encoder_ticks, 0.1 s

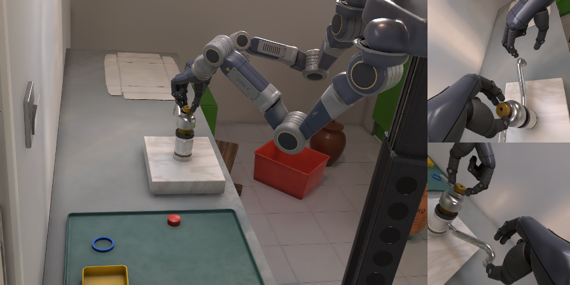R joints 70 46 -78 94 71 -49 -30, 548 -209 201, 27 21 -94, 74 57 34, 46, tips 15 17 124, 24 77 125, 7 77 125, -10 40 66, -21 39 60. L joints -36 41 19 85 1 -90 -22, 534 -38 228, -1 1 -100, -77 64 1, 27, tips 15 -26 124, 24 -68 125, 6 -68 125, -10 -40 65, -21 -39 58. Torso joints 694. Base. Camera 375 1434 884, 4 -89 -46, -99 -11 11
2839,2575,1161,3118,2860,1488,1708,46,15,17,124,24,77,125,7,77,125,-10,40,66,-21,39,60,1634,2511,2262,3021,2055,1022,1800,27,15,-26,124,24,-68,125,6,-68,125,-10,-40,65,-21,-39,58,694,0,0,2048

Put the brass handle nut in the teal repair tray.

2840,2575,1161,3118,2860,1488,1708,46,15,16,124,23,77,125,7,77,125,-10,40,67,-21,39,60,1716,2580,2264,2899,2235,932,1470,27,16,-26,124,24,-68,126,6,-68,125,-10,-40,66,-21,-39,60,694,0,0,2048
